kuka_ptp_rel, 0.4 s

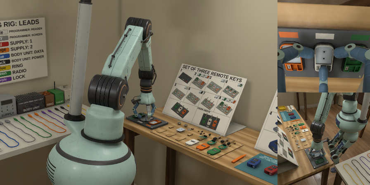R joints -49 50 87 -9 38 -25, 347 436 14, 0 0 -100, 16 99 0, 39, tips 0 -27 132, 25 14 133, -23 13 132. Torso joints 287. Base. Camera -509 -1327 770, 40 87 -30, 91 -41 2

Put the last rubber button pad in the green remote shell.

PTP_REL {A1 1.34, A2 -1.87, A3 0.29, A4 1.22, A5 2.30, A6 -5.40}
GRIP(39.6)
SET_middle({middle_x -0.7, middle_y 1.0, middle_z 0.0})
